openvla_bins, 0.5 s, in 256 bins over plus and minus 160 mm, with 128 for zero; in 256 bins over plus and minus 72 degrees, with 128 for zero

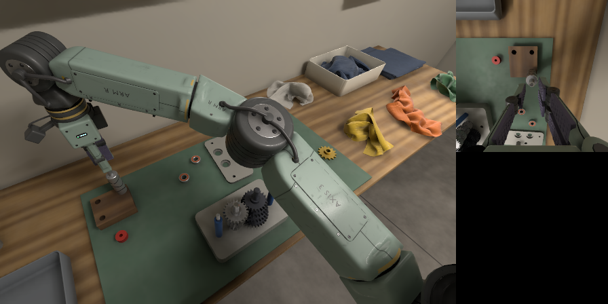R -298 22 530, -1 66 75, -54 -64 55, 24. Base. Camera 1421, 1 -66 -75

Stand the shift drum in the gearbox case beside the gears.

127 140 140 128 128 128 50 128 128 128
